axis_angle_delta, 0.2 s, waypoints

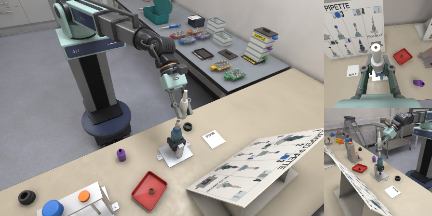R 856 159 254, 78 -5 -62, -6 -100 -1, 25. Base. Camera 1156 -105 681, -59 35 -72, 49 87 3

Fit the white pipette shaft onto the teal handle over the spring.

position: -0.4 -0.9 -3.6; rotation: -0.42 -0.43 0.80 0.5; gripper: 0.0
base: 0.0 0.0 0.0
